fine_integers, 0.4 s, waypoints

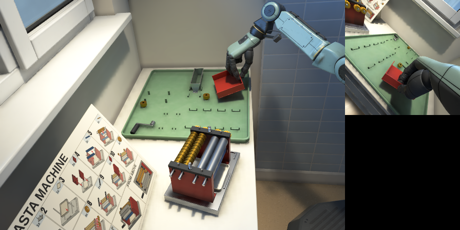R 579 126 89, 0 -1 -100, 54 84 -1, 0, tips 19 49 148, 30 65 150, 7 65 150, -14 50 72. Base. Camera -211 913 720, 70 -40 -59, -56 -82 -11
57910,12649,8923,8756,30163,-155,0,1909,4901,14776,3043,6471,15033,686,6483,14963,-1388,4953,7232,0,0,0

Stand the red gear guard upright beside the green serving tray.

57909,12657,10897,8757,30197,-137,0,2361,8013,13269,2679,4655,14221,650,4889,14066,-1389,5077,6841,1,0,0
